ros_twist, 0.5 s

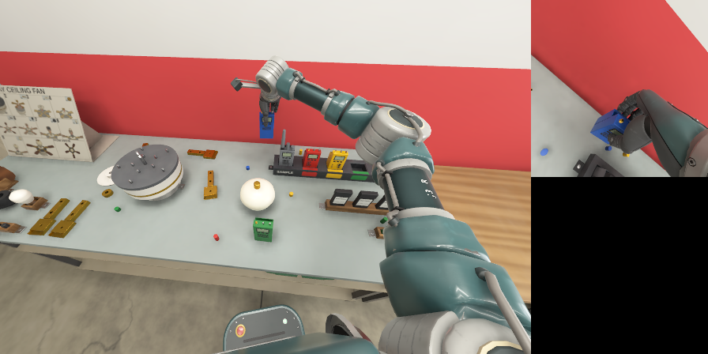R 736 -112 992, 0 0 -100, 99 -11 0, 34, tips 16 21 124, 21 70 126, 4 70 125, -13 69 122, -27 88 110. Base. Head -9 50. Camera 131 -14 1379, 63 -10 -77, -16 -99 0

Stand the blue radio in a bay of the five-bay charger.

twist: {linear: {x: 0.000, y: 0.000, z: 0.000}, angular: {x: 0.00, y: 0.00, z: 0.00}}
gripper: {position: 0.019}
thumb: {thumb_x: 0.000, thumb_y: 0.000, thumb_z: 0.000}
index: {index_x: 0.000, index_y: 0.000, index_z: 0.000}
middle: {middle_x: 0.000, middle_y: 0.000, middle_z: 0.000}
ring: {ring_x: 0.000, ring_y: 0.000, ring_z: 0.000}
little: {little_x: 0.000, little_y: 0.000, little_z: 0.000}
cmd_vel: {linear: {x: -0.069, y: -0.232}, angular: {z: 0.000}}
head: {pan: 0.00, tilt: 0.00}
